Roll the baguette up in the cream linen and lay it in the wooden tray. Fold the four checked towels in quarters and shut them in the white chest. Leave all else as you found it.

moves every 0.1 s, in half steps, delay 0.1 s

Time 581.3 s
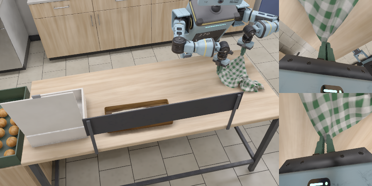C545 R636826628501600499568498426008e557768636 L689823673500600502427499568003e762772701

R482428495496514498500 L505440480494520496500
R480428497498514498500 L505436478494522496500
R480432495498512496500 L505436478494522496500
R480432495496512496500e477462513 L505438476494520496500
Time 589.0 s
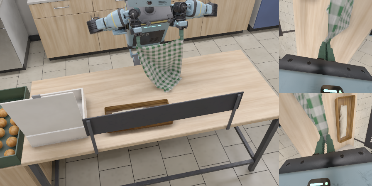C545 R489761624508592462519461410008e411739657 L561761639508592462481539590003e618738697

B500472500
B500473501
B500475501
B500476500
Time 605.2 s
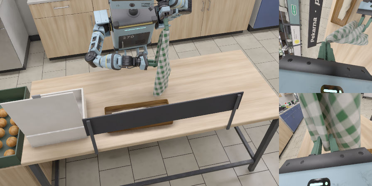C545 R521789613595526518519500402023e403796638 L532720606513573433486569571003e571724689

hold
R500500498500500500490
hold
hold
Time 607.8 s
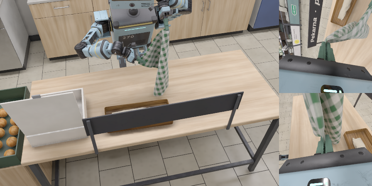C545 R500782607582557499510484402003e387774639 L532720606513573433486569571003e571724689

R453466485483508519500
R451462483483508517500
R451458483485508517500
R451454481485508519500
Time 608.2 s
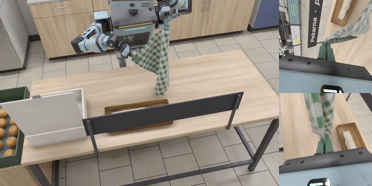C545 R488775603572568485507472404003e382765642 L532720606513573433486569571003e571724689

R453452481483508519500
R457454482483508517500
R461454484483510517500
R463452484483510519500e501456512
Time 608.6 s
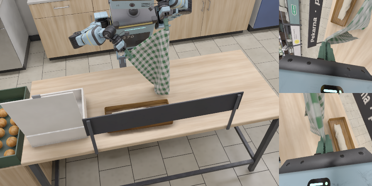C545 R477764599561575473506461408003e380757644 L532720606513573433486569571003e571724689

R467450484483508519500e505452512
R471446484483508517500 L500498498498500500500
R473442486483508515500 L498496496
R473438486483508517500 L498498494498500500500
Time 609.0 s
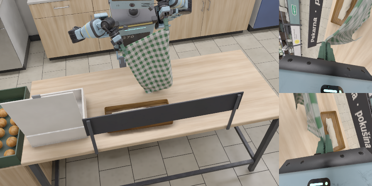C545 R470753595548578459506451413003e381748646 L532720606513572432486569571003e571724689

R473436485483508517500 L496496494496500498500
R475436485483510517500 L498496494
R477440485483510517500 L498496492498500500500
R479444485481508517500e517458517 L499496490
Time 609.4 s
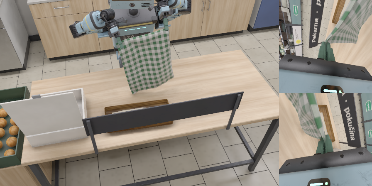C545 R464741592537578449508443419003e385739649 L531720605514571431487570570003e570724688

R481450485481508517500 L497496490498500500500
R485456485483508515500 L497496490496500500500
R489468485483508515500 L501496490496500500500
R493478484483508515500 L503500488
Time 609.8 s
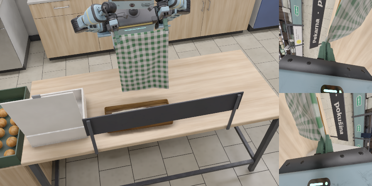C545 R460729589523574437511433426003e389731652 L531719603514571430486571569003e568724687

R499490484489506509500 L503500486
R501496482496502504500 L503500482498500500500
R503502476 L503500478
R506502472 L505500474
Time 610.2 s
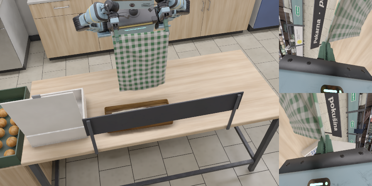C545 R459725585514569429513428432003e392729652 L531718600514569429486572568003e567724686

R506500468 L508500470
R506498466498500500500 L508500466
R506500466 L506500464498500498500
R506500466 L506500464
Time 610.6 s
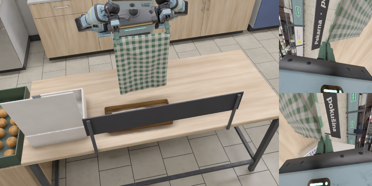C545 R460725579514569429514428432003e396730651 L532719593513570429486572568003e563725684

R506500468498500500500 L506500466498500500500
R506500470 L508500470
R505498474 L505500474498500500500
R505498478 L503498476
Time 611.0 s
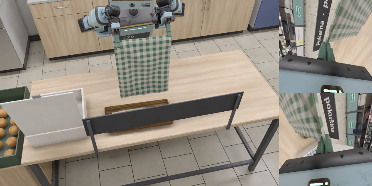C545 R462726572514569429514428432003e401730649 L534719586514569429487572568003e557726681

R503500484498500498500e508496500 L505498484
R501500490 L503500490
R500498496 L502500496498500500500
L500500498
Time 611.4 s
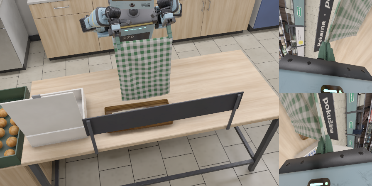C545 R462726568514569429513427433003e403730649 L535719582514569429487573567003e552726680

hold
hold
hold
hold
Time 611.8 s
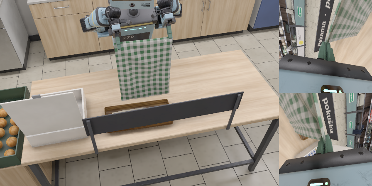C545 R463726568514568428513427433003e404730649 L535719582514568428487573567003e552726680

hold
hold
hold
hold
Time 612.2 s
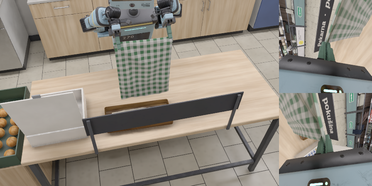C545 R462726568514568429513427433003e404730649 L535719582514568428487573567003e552726680

hold
hold
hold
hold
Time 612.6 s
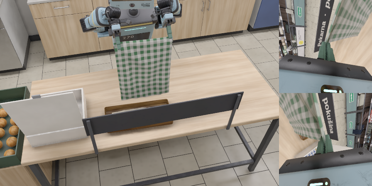C545 R462726568514568428513427433003e404730649 L534719582514568428487573567003e552726680

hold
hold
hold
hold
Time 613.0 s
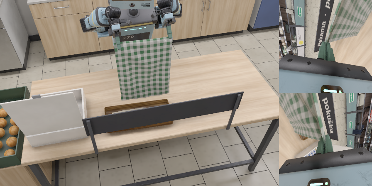C545 R462726568514568428513427433003e404730649 L534719582514568428487573567003e552726680

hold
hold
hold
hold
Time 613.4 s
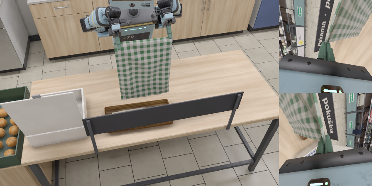C545 R462726568514568428513427433003e404730649 L535719582514568428487573567003e552726680

R500504498 L500506500
R500512498 L500514500
R500520498 L502526498502500500500
R500528498502500502500 L502534496e522508497
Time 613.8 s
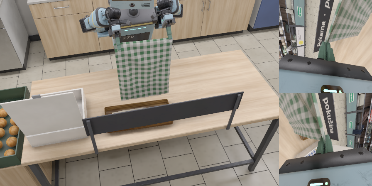C545 R462727568514568428513427433003e403731649 L535721582514568428487573567003e554727679

R500532496 L500540496
R500534496 L500540498
R500532498 L500538498502500500500
R500530500502500500500 L500532498
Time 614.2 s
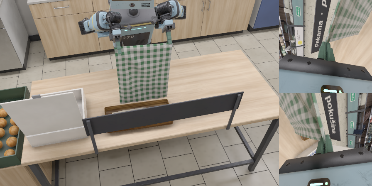C545 R462734567514569429514428432003e401734647 L535729581514569429487572568003e560730679

R500524504504500500500 L500528504502500500500
R497522510504500500500 L499524510504500500500
R497520516504500500500 L497520516506500500500
R495518520504500500500 L495518520
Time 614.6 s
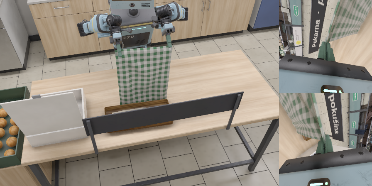C545 R462740568513571431514429431003e398736646 L534735582514571431487571570003e564733678

R495514522504500500500 L497514522504500502500
R497512522504500500500 L497512522504500502500
R497512524 L497510524504500500500
R495512524504500502500 L495510524
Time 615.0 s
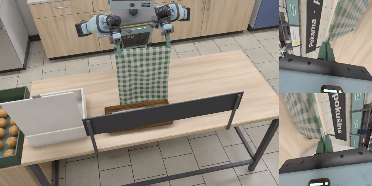C545 R461743573513573433514431429003e395737646 L534738587513573433486569571003e568734679

R495510526e484496507 L493512526504500500500
R496512530504500500500 L494514530
R494518534508500500500 L494518534508500502500
R492524538512500503500 L494524538512500503500e516498509
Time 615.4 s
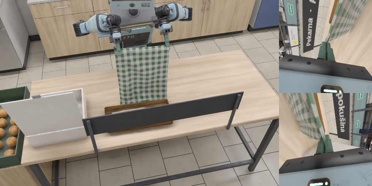C545 R460745578513574434514433427003e391737647 L532741592513574434486567573003e571735681

R492530540514498503500 L492530540514500503500
R492534544514500503500 L492532544514500503500
R492538546516500503500 L490536544514500503500
R492538546516500503500 L490538545516500503500
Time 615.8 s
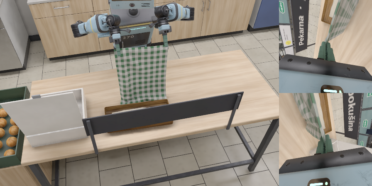C545 R458752588511581442515441421003e387739648 L531748602511581442484559579003e576735683

R492540546516500503500 L491542548518500503500
R491544550518500503500e482506505 L489544549518500503500
R489548551518500505500 L489546551518500503500
R489548553518500505500 L489546553518500503500e520512507
